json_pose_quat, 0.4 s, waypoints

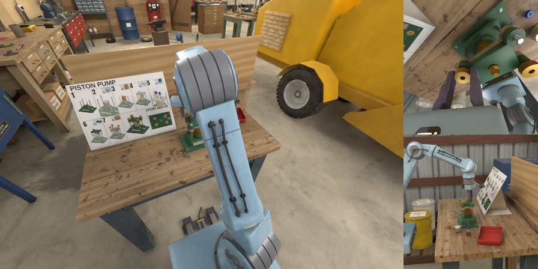R 565 -15 153, 1 0 -100, -43 -90 -1, 27. Base. Camera 16 153 573, 67 -28 -69, -38 -92 0
{"arm": {"position": [0.565, -0.015, 0.153], "rotation": [0.002, -0.976, 0.219, -0.003], "gripper": 0.027}, "base": [0.000, 0.000, 0.000]}

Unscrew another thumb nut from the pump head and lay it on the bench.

{"arm": {"position": [0.567, -0.016, 0.153], "rotation": [0.002, -0.991, 0.137, -0.002], "gripper": 0.018}}
